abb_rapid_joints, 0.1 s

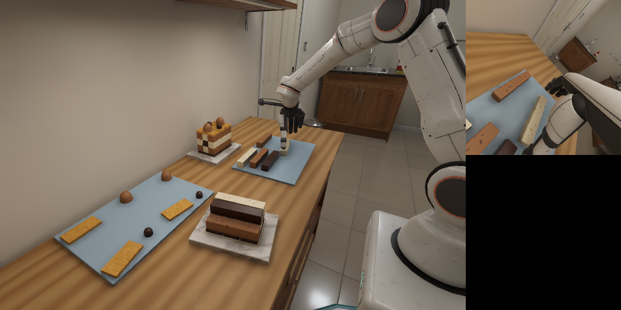R joints 36 32 94 -59 41 65, 566 -467 71, -6 -2 -100, 25 -97 1, 136, tips 22 -23 171, 29 157 172, 6 157 173, -18 158 168, -40 154 141. Torso joints 537. Base. Camera 261 506 509, 46 -75 -47, -85 -52 -1
MoveAbsJ [35.7,32.4,94.1,-59.4,40.8,64.7], vmax, fine, tool0;
g_MoveTo 136.3;
Set_thumb [21.9,-23.3,170.5];
Set_index [29.4,157.0,172.0];
Set_middle [6.1,157.4,173.4];
Set_ring [-18.0,157.7,168.1];
Set_little [-39.8,153.7,141.5];
Set_torso [537.4];
Set_base [0.0,0.0,0.0];

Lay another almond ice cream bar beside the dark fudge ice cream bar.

MoveAbsJ [34.2,34.4,90.9,-61.4,47.6,62.1], vmax, fine, tool0;
Set_thumb [21.8,-23.3,170.5];
Set_index [29.4,157.8,171.8];
Set_middle [6.1,157.8,172.8];
Set_ring [-17.9,157.9,168.6];
Set_little [-39.5,155.5,140.3];
Set_base [0.0,-0.1,0.0];
